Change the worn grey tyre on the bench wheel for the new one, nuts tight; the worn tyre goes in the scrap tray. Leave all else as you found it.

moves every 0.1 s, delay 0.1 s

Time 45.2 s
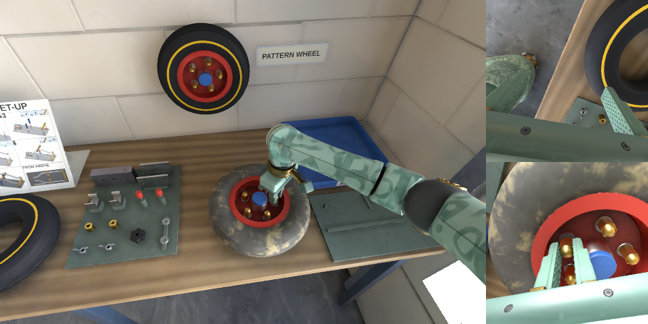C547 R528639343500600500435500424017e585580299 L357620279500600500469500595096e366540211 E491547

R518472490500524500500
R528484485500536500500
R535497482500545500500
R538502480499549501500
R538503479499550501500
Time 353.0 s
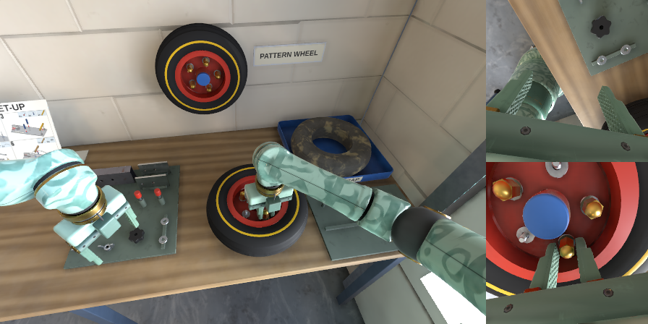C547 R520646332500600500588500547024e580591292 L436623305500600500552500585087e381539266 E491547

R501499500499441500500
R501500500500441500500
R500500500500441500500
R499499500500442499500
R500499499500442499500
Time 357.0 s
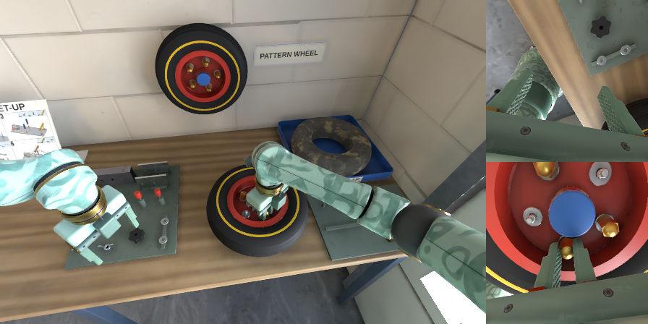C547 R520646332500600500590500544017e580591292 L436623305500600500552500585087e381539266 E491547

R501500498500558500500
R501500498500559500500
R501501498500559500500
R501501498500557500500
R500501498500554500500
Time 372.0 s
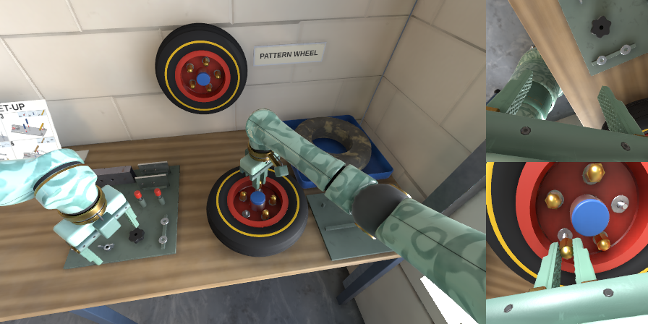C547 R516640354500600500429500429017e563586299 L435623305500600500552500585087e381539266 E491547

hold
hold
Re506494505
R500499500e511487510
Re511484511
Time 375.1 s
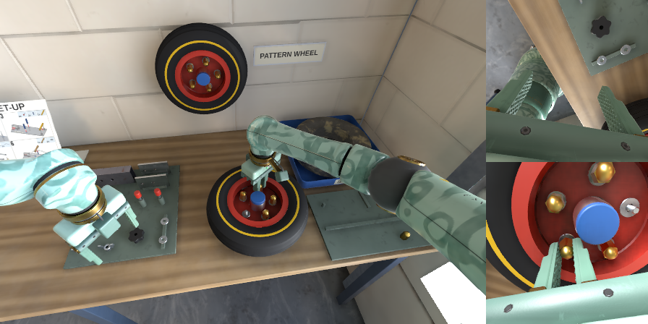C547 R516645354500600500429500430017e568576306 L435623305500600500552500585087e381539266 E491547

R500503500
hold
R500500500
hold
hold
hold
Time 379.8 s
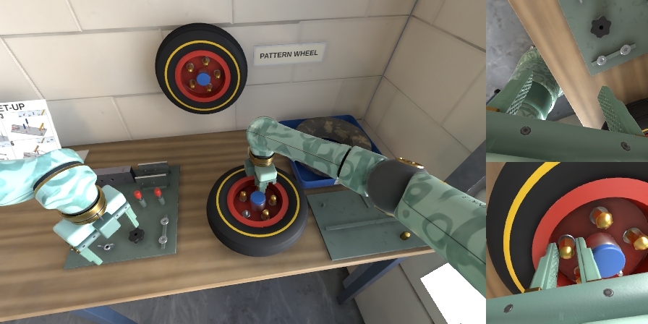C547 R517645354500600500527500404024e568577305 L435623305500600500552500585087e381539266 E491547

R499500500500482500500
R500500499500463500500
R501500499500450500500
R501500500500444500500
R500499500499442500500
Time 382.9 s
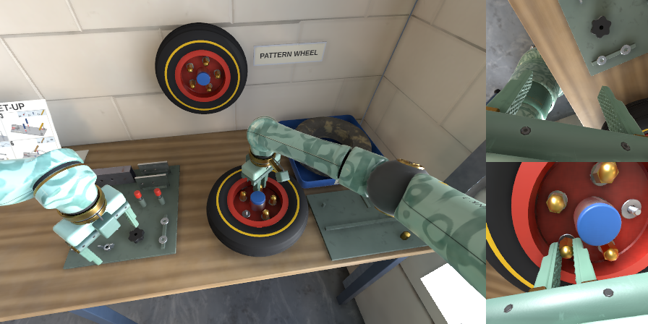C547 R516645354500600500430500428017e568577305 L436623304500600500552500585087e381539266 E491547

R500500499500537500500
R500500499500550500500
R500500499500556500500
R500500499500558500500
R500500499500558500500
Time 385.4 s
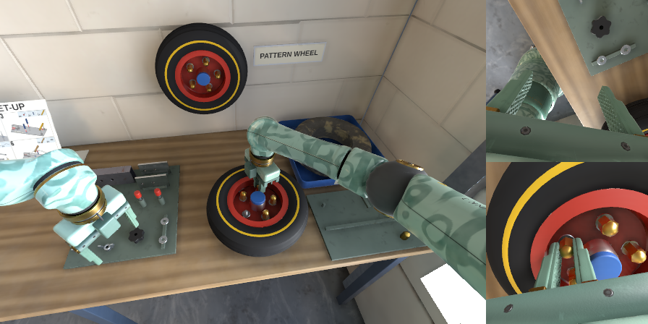C547 R516646354499600500532500405017e568577304 L436623304500600500552500585087e381539266 E491547

hold
hold
R500500499500500499510
R500500499500500499507
hold
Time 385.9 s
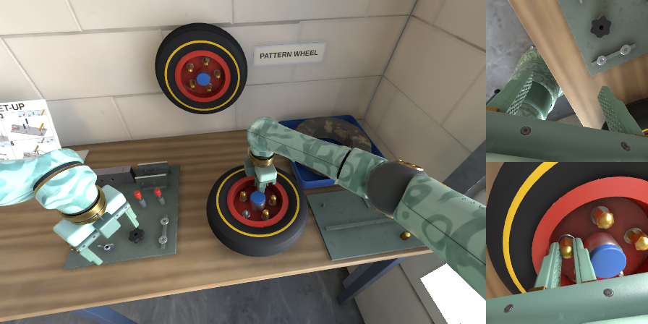C547 R516646354500600500527500404025e568577305 L436623305500600500552500585087e381539266 E491547

hold
R500500499500492500500
R500500499500472500500
R501500499500455500500
R501499500500446500500
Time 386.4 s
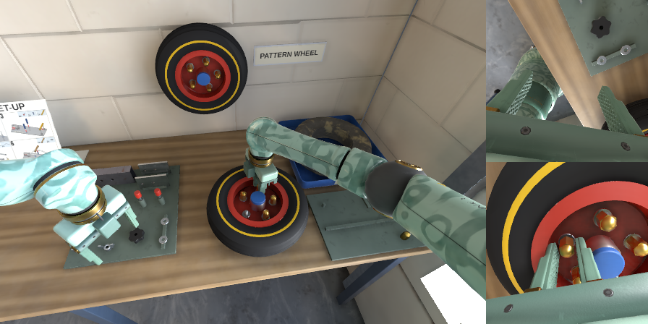C547 R516646354500600500553500415024e568578304 L436623304500600500552500585087e381539266 E491547

R501499500499443500500
R500499500499442500500
R500499500500441500500e501497502
R500499500500441500500
R500499500500442500500
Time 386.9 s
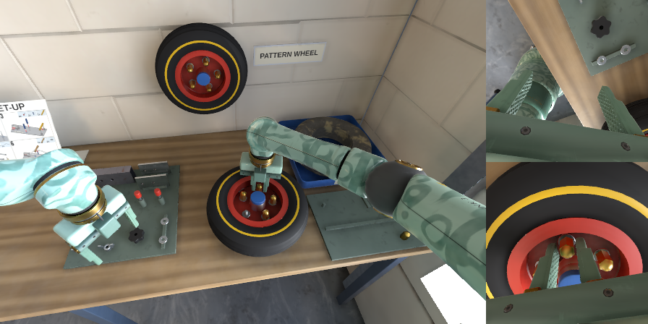C547 R517646354500600500600500508024e568577305 L436623304500600500552500585087e381539266 E491547

R500499500500441500500
R500500500500441500500
R500500500500442500500
R500500499500442500500
R500500499500441500500
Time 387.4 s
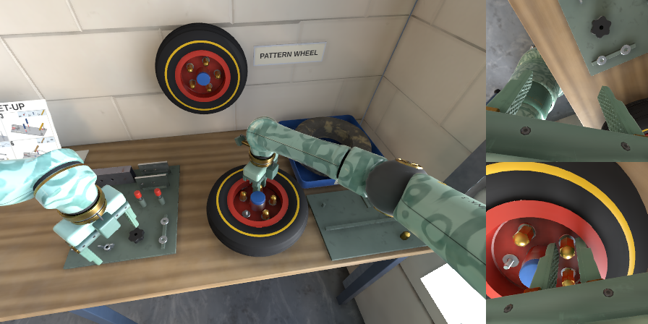C547 R516646354500600500536500593024e568577305 L436623305500600500552500585087e381539266 E491547

R501499500500441499500
R501499500500442500500
R500500500500442500500
R500500499500441500500e501497501
R500500499500441500500
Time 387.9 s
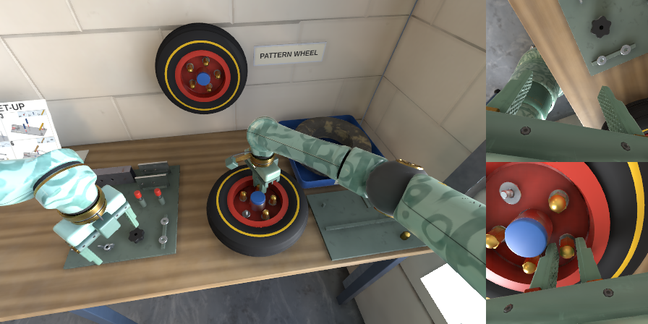C547 R516646354500600500424500565024e568577305 L436623305500600500552500586087e381539266 E491547

R500499500500441500500
R500499500500441500500
R500499500500441500500
R500500500500443500500
R500500499500447500500
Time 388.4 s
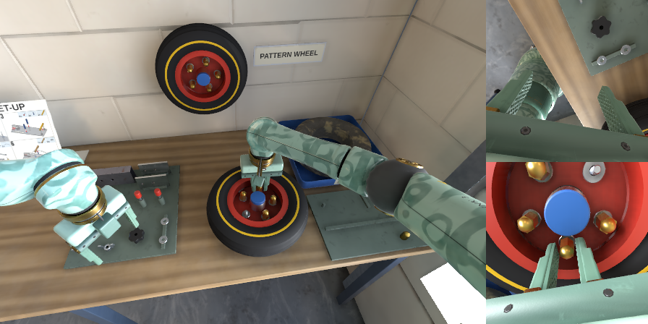C547 R516646354500600500404500471024e568577305 L436623305500600500552500585087e381539266 E491547

R500499499500457500500
R501499500500477500500
R500500500500494500489
R500500500
hold
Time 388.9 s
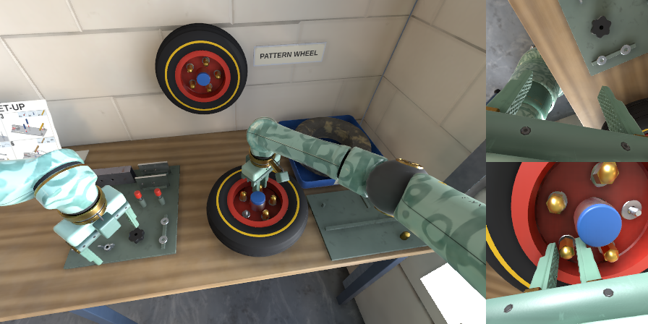C547 R517646354500600500431500428016e568577305 L436623305500600500552500585087e381539266 E491547

hold
R500499499500508500500
R500499499500527500495
R500500499500545500500
R500500499501554500500
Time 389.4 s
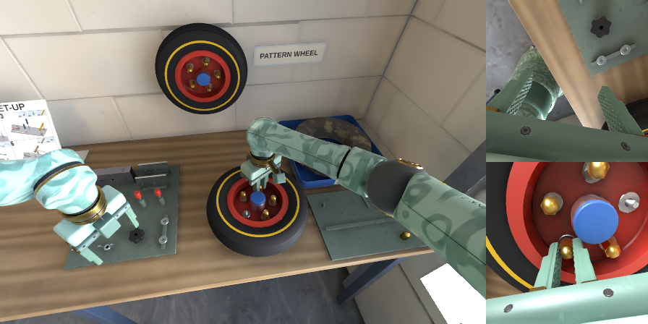C547 R517646354500600500409500459017e568577305 L436623305500600500552500585087e381539266 E491547

R500500499501557500500e502498501
R500500499500558500500
R500500499500559500500
R500500499501559500500
R500500499500559500500
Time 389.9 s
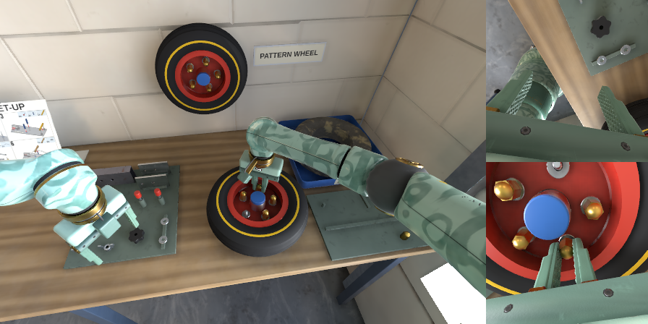C547 R517646354500600500416500555017e568577305 L436623305500600500552500585087e381539266 E491547

R500500499500558501500
R500500499500558500500
R500500499500559500500
R500500499500559500500
R500500499500559500500e501498501
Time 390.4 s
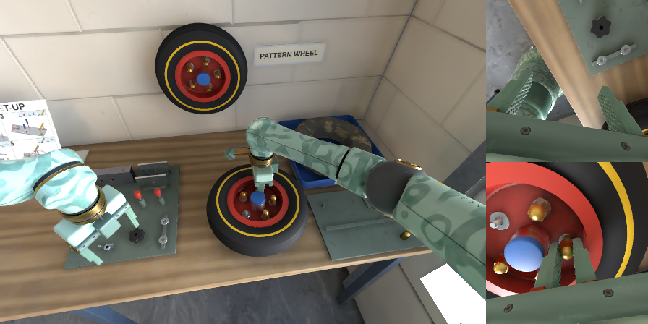C547 R516646354501600500523500597017e567577305 L436623305500600500552500585087e381539266 E491547

R500500499501559500500
R500500499501558500500
R500500499501558500500
R500500499500559500500
R500500499500559501500
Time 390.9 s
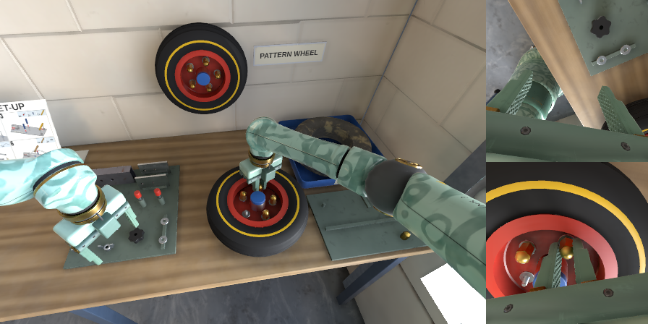C547 R516646354501600500595500532017e567577305 L436623304500600500552500585087e381539266 E491547

R500500499501558501500
R500500499501558500500
R500500499500559500500
R500500499500558500500e501498501
R500500499500554500500
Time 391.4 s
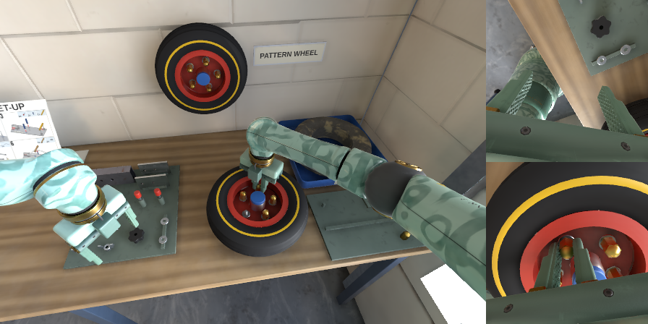C547 R517646354500600500570500429017e568577305 L436623304500600500552500586087e381539266 E491547

R500500499500543500500
R500500499500522500500
R500500499500506500500
hold
hold
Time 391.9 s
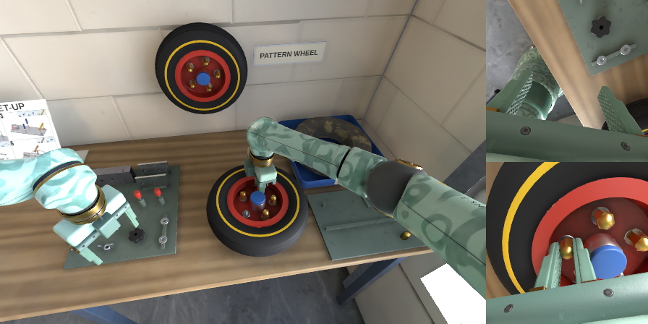C547 R517646354500600500527500404017e568577305 L436623304500600500552500585087e381539266 E491547

R500500499500500500510
R500500499500500500507
hold
hold
R499499500500492500500
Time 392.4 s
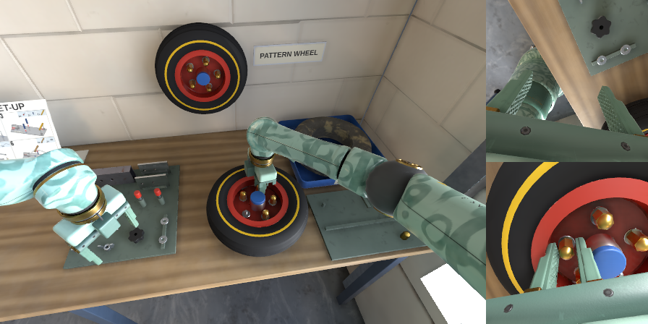C547 R517646354500600499527499404023e568577305 L435623304500600500552500585087e381539266 E491547

R499499500500472500500
R500499499500455500500
R501499499500447500500
R501500500500443500500
R500500500500441500500
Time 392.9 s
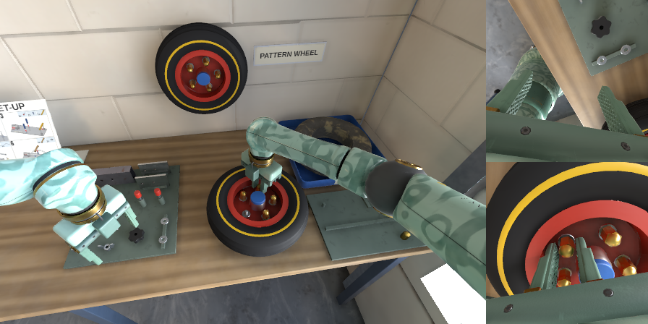C547 R516646354500600500588500453024e568577305 L436623304500600500552500585087e381539266 E491547

R500500500500441500500
R501500500499442500500
R501500499499441500500
R500499499500441500500
R500499500500441500500e501496501
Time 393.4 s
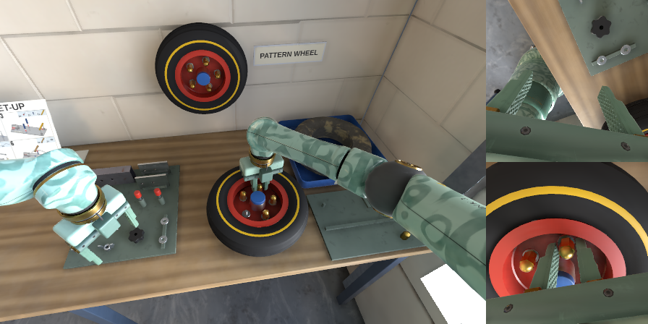C547 R517646354500600500580500560024e568578304 L436623304500600500552500585087e381539266 E491547

R500499500500441500500
R500499500500442500500
R500500499500442499500
R500500500500441500500
R500499500500441500500
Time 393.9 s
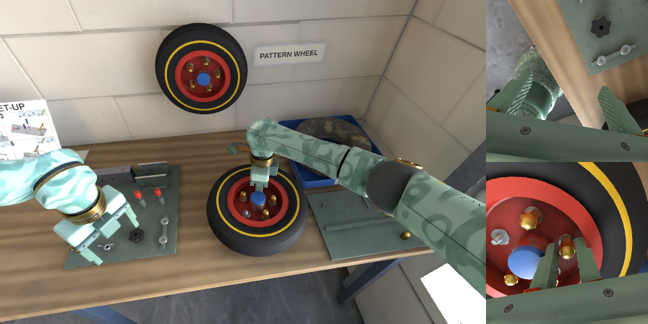C547 R516646354500600500481500598023e568577305 L436623305500600500552500585087e381539266 E491547

R500499500500442500500
R500500499500441500500
R500500499500441500500
R500499500500442500500
R500499500500442500500
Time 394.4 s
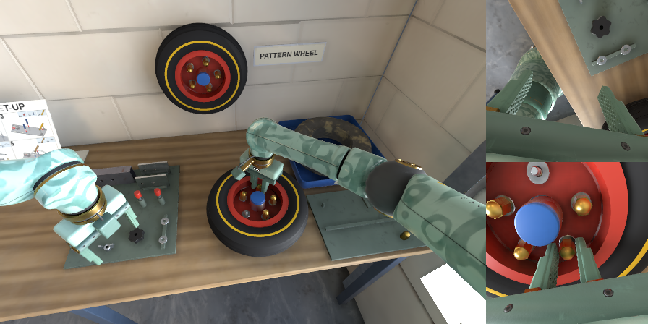C547 R516646354500600500407500536024e568577305 L436623305500600500552500585087e381539266 E491547

R500500500500441500500
R501500499500443500500e502497502
R500500499500447500500
R500499500500457500500
R500499500500477500500
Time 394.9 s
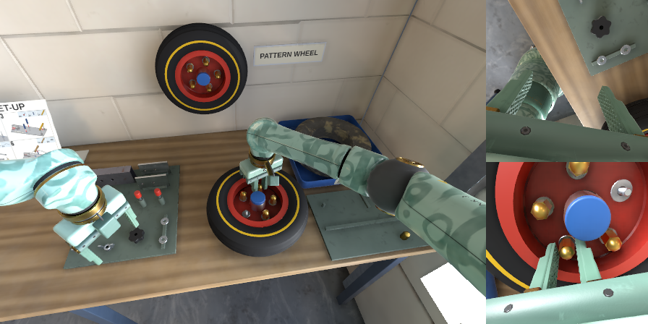C547 R516646354500600500422500437024e568577305 L436623305500600500552500585087e381539266 E491547

R500499500500494500489
hold
R500500499
hold
R500500499500508500495
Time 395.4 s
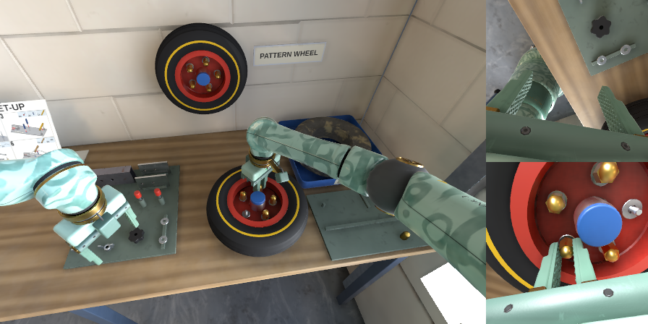C547 R516646354500600500429500430017e568576305 L436623305500600500552500585087e381539266 E491547

R500500499500527500500
R500500499500544500500
R500500499500553500500
R500500499500557500500
R500500499501559500500
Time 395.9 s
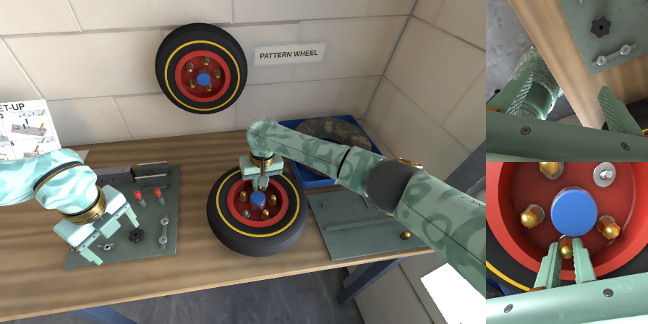C547 R517646354500600500400500501017e568577305 L436623304500600500552500585087e381539266 E491547

R500500499501559500500
R500500499500559500500
R500500499500559501500e501498501
R500500499500558501500
R500500499500558500500
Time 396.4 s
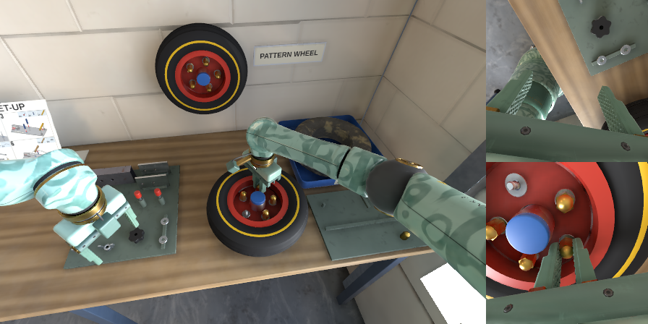C547 R517646354500600500458500591017e568577305 L436623305500600500552500585087e381539266 E491547

R500500499500559500500
R500500499500559500500
R500500499500559500500
R500500499501559500500
R500500499501559500500
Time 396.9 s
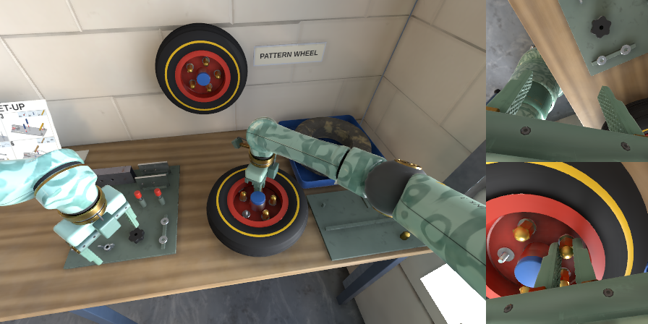C547 R517646354500600500563500577017e567577305 L436623305500600500552500585087e381539266 E491547

R500500499500558500500
R500500499500558500500e501498501
R500500499501559500500
R500500499501559500500
R500500499500559500500
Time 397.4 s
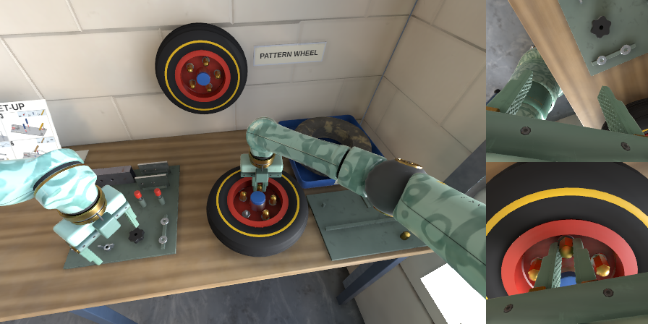C547 R516646354500600500597500477017e568577305 L436623304500600500552500585087e381539266 E491547

R500500499500559500500
R500500499501557500500
R500500499501553500500
R500500499500543501500
R500500499500523501500
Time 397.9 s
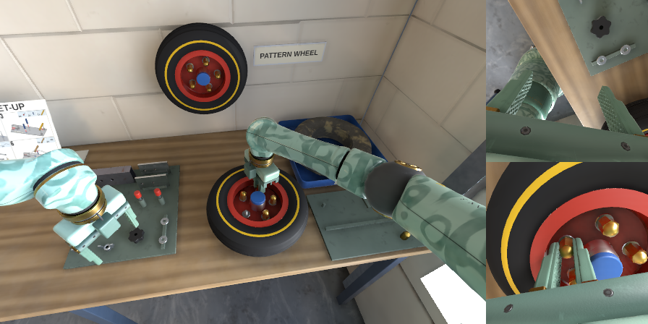C547 R517646354500600500529500404017e568578304 L436623304500600500552500585087e381539266 E491547

hold
hold
R500500499500499500510
R500500499500499500507
R500500499500498500500
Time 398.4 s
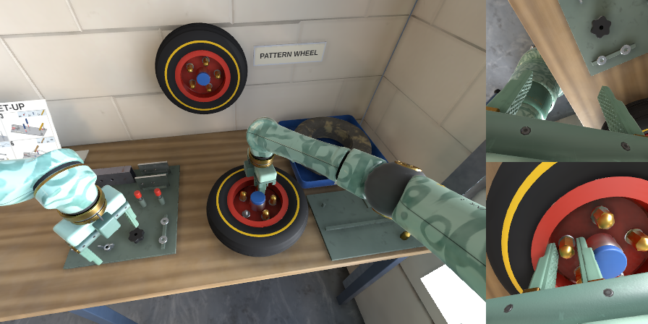C547 R517646354500600500527500404024e567578304 L436623305500600500552500585087e381539266 E491547

R500500500500483500500
R500500500500463500500
R501499499500450500500
R500499499500444500500
R500500500500442500500e500497502
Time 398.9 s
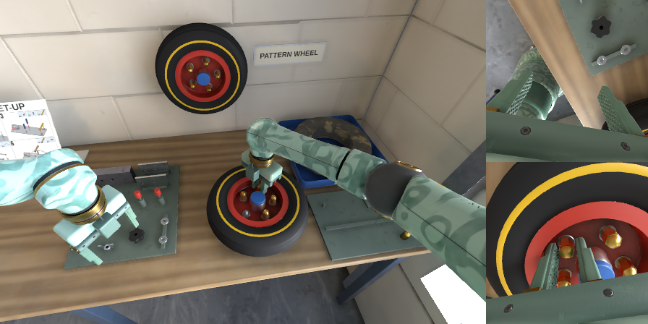C547 R516646354500600500589500454024e567578304 L435623305500600500552500585087e381539266 E491547

R500500500500441500500
R501499500500442500500
R501499500500442500500
R500499500500441500500
R500500500500441499500
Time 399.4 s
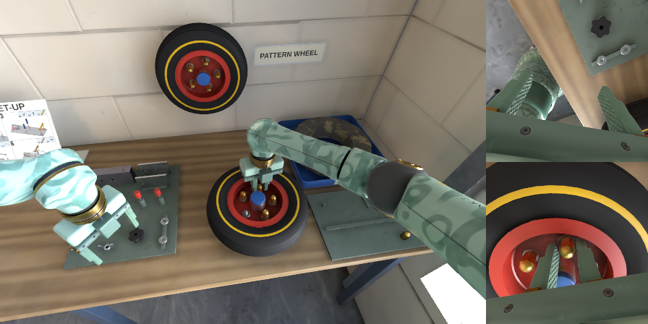C547 R516646354500600500586500550024e568577305 L436623305500600500552500585087e381539266 E491547

R500500500500442499500
R500499499499441500500
R500499499499441500500
R500500500500442500500
R500500500501442500500
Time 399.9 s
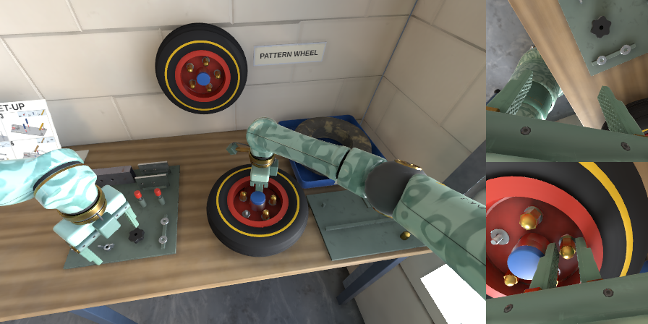C547 R516646354500600500493500600024e567577305 L436623305500600500552500585087e381539266 E491547

R500499499500441500500
R500500499500441500500e501497502
R500500500500441500500
R501499500500441500500
R500499500500442500500
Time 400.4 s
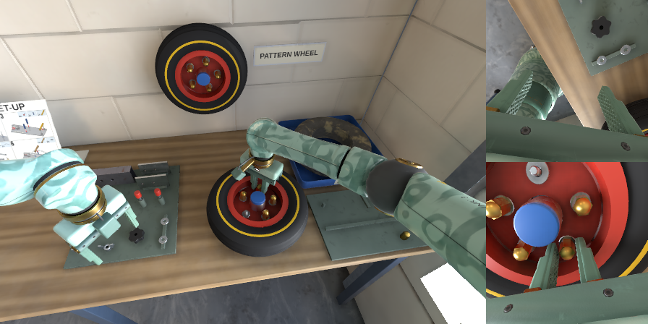C547 R516646354500600500403500526024e568577305 L436623305500600500552500586087e381539266 E491547

R500499500500442500500
R500499500500442500500
R500500500500444500500
R500500499500449500500
R500499499500467500500
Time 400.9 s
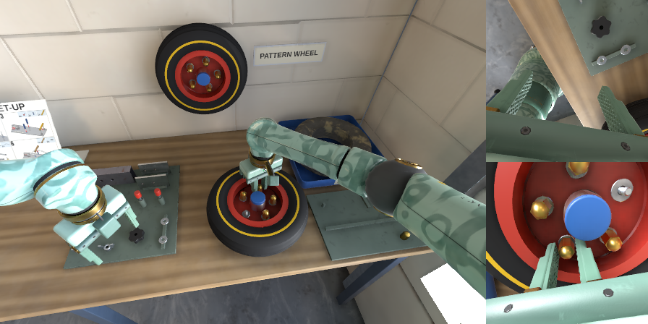C547 R516646354500600500427500432024e568577305 L436623305500600500552500585087e381539266 E491547

R501499500500488500489
R501500500500498500500
R500500499500501500492
R500500499500512500492
R500500499500526500492
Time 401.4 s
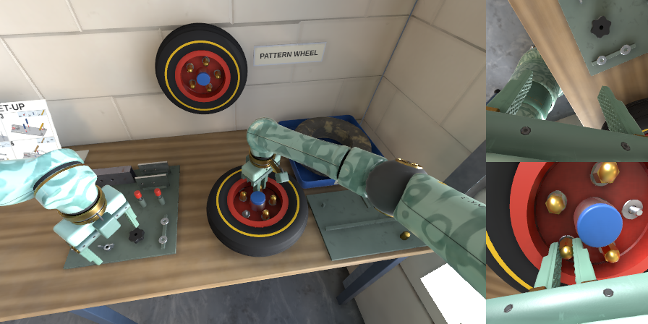C547 R517646354500600500422500438016e568577305 L436623305500600500552500585087e381539266 E491547

R500500499501541500500
R500500499501553500500e501498501
R500500499500557500500
R500500499500558500500
R500500499500559500500
